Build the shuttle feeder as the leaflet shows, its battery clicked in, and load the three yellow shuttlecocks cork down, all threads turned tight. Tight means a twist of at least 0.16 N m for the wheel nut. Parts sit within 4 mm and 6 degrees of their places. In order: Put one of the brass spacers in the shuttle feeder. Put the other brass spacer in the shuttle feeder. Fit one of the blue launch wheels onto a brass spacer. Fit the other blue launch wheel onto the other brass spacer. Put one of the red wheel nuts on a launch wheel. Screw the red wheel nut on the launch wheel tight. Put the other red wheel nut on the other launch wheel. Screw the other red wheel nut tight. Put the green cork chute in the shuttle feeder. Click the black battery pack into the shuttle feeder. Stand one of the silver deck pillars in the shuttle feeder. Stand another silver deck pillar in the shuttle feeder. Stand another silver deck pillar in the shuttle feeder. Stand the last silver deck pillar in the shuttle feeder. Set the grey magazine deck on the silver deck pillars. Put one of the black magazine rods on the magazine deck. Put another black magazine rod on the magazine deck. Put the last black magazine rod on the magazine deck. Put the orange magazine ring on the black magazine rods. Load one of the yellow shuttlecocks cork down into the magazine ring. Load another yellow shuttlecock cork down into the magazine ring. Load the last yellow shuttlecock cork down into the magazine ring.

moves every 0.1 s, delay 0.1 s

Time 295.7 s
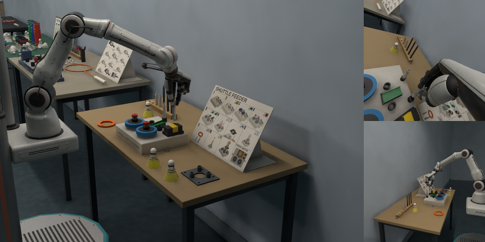C520 R493671778500600504537497593005t522553676i534578678m509580678r485561580l469559572e389571737

R500506498
R498502500
hold
hold
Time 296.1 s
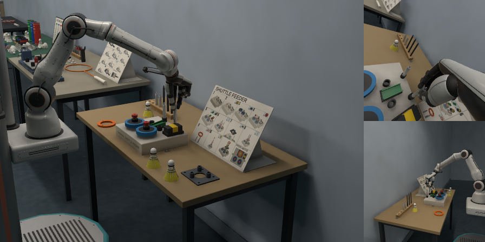C520 R493673777501600503537497593005t522553676i534578678m509580678r485561580l469559572e389571737

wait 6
R499499500
hold
hold
R499500500
R499502500
R499503500
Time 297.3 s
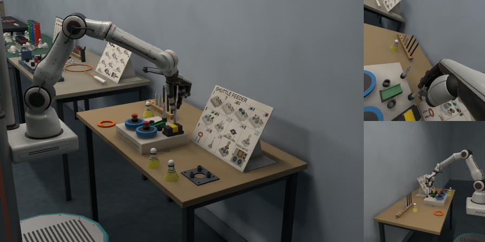C520 R493673777501600503537497593005t522553676i534578678m509580678r485561580l469559572e390571737

R499503500
R499504500
R499505500
R499504500
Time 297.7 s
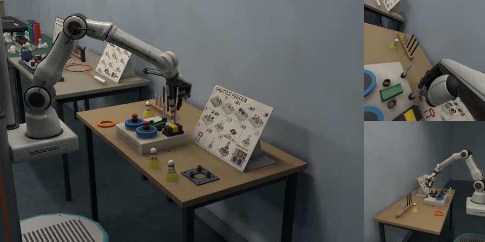C520 R493676778501600503537497593005t522553676i534578678m509580678r485561580l469559572e391572737

R499502500
Ri499495498m499494497
hold
hold
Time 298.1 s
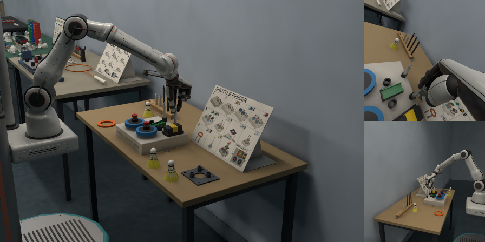C520 R493677778501600503537497593005t522553676i534578678m509580678r485561580l469559572e391572737

R498502499
R498505499
R499508500500500499500
R499508500
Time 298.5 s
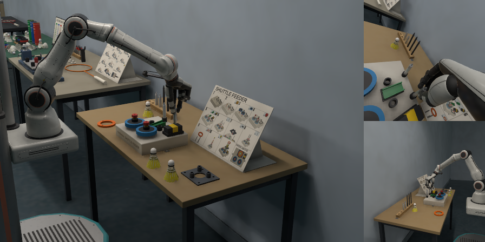C520 R493679777501600503537497593004t522553676i534577678m508580678r485561580l469559572e391572737

R499506500
R499504499
hold
hold
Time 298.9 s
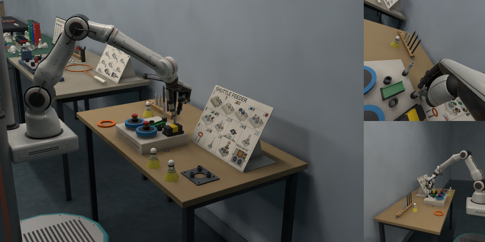C520 R493681778502600503537496593004t522553676i534577678m508580677r485561580l469559572e392572737

hold
R498501500t501504499i499498499m500497499
R498500500t500500501i500499500m500499500
Rt500499500i500501500m500501500
Rt500499500i500502500m500502500
Rt500498499i500503500m500503500
Rt500497500i500503500m500503500
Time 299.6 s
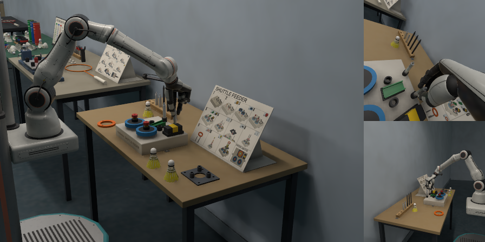C520 R493681778502600503537496593008t522551677i535579678m508582678r485561580l469559572e392572737

Rt500491500i501512500m500509500r500499502l501498503
Rt500493500i499510500m500507500r500497509l501496505
R499498500i499507500r500499507l501497508
R499493500r500499504l501499505
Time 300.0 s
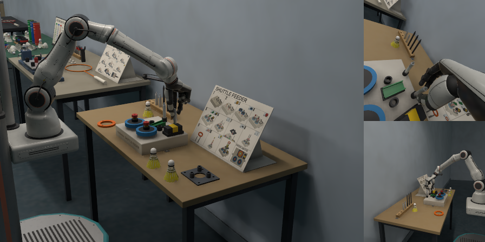C520 R493681778502600503537497593026t522543676i534590678m508590678r486558587l469556578e392572737

R499488500t500499500i500501500m500501500r500500503l501500503
R498479501r500500503l501500502
R496472505r500500503l500500503
R490471515r500500503
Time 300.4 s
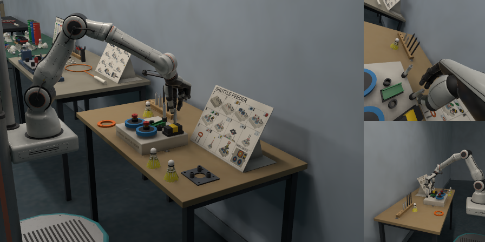C520 R492675778502600503537496593027t522543676i534591678m509591678r486558590l470555581e390571737

R483477525r500500503l501500503
R476485536r500499502l501500502
R471493542r500499502
R470499546
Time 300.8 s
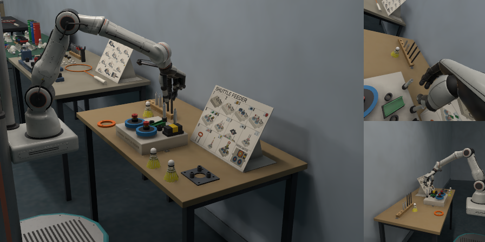C520 R483666793502600503537497593027t522542676i534591678m509591678r486558593l470555585e379566741

R470502547500500501500
R473504547
R475505548500499500500
R478505550
